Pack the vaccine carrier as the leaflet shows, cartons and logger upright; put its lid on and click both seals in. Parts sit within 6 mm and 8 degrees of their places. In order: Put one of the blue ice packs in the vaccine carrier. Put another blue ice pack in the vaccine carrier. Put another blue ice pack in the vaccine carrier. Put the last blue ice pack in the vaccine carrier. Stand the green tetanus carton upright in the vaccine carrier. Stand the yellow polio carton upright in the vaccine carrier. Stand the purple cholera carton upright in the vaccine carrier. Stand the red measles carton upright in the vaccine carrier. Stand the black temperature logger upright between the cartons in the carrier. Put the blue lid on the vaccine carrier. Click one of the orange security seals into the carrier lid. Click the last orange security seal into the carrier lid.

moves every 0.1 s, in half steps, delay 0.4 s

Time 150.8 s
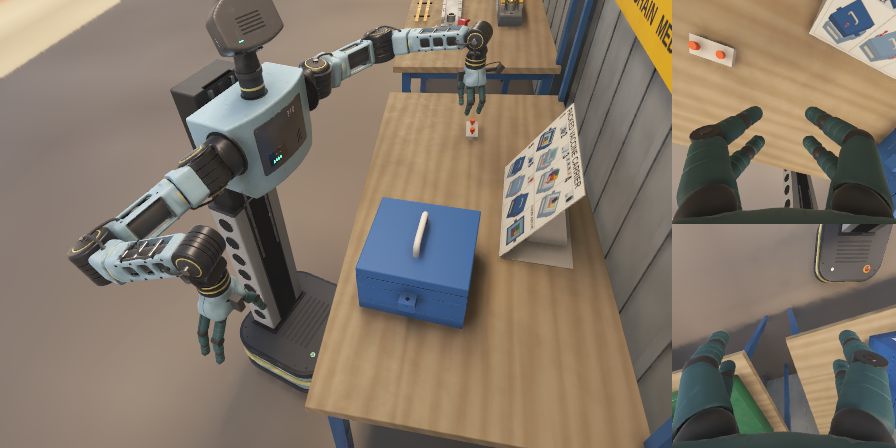C545 R435681370500600501550499587112t519434631i519566631m481566631r481434631e369653397 L590687571501600500511500401044t519530631i519470631m481470631r481530631e521645599

B515551530
B512544526
B509532519
B505517510
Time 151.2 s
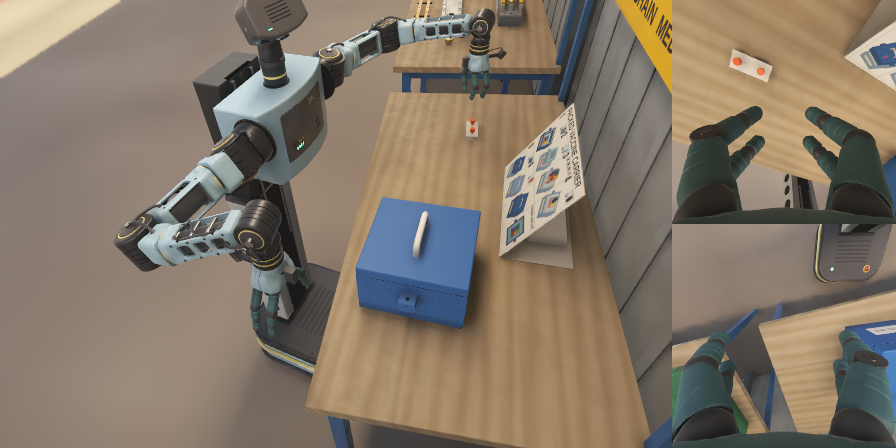C545 R461680385500600500543500590112t519434631i519566631m481566631r481434631e389653405 L600688598500600500519500402044t519530631i519470631m481470631r481530631e526645618

hold
hold
hold
hold
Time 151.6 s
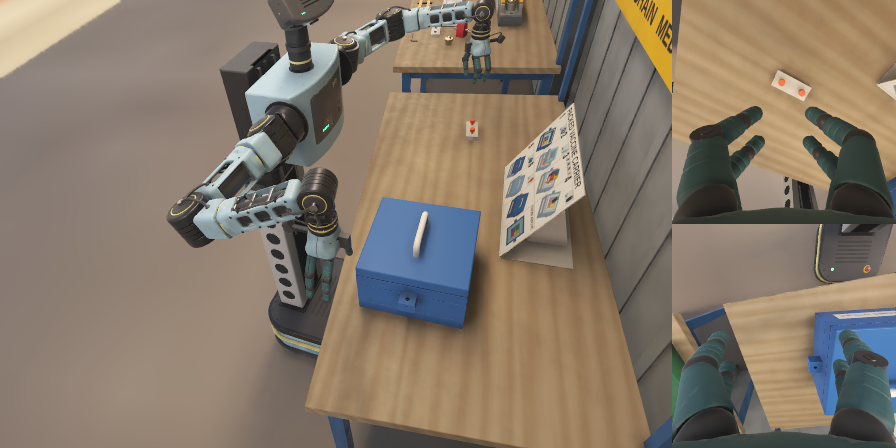C545 R483680402500600500536500593112t519434631i519566631m481566631r481434631e411653417 L606689624500600499525499403044t519530631i519470631m481470631r481530631e531645640

hold
hold
hold
L496496499
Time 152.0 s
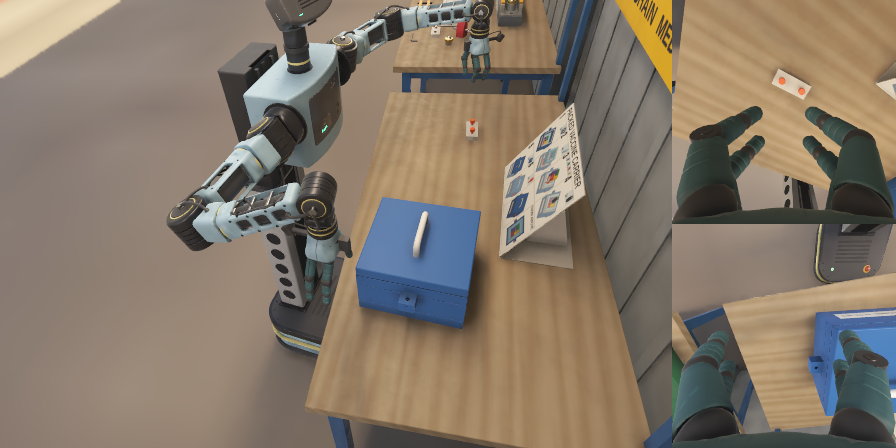C545 R482681400500600501536499593112t519434631i519566631m481566631r481434631e413653417 L605687622501600500525500403044t519530631i519470631m481470631r481530631e532645641

hold
hold
hold
L497520503
